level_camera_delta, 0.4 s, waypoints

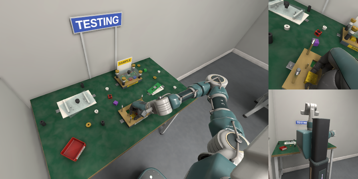R 67 640 359, -23 96 -16, -60 -1 80, 10, tips 15 29 124, 15 63 125, 7 45 63, -10 43 56, -22 41 51. Base. Camera 1460, 9 75 66, 99 -12 0

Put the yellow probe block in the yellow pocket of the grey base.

R500500500500499500504t500498500i500502500m500500500r500500500l501500500 B500500500
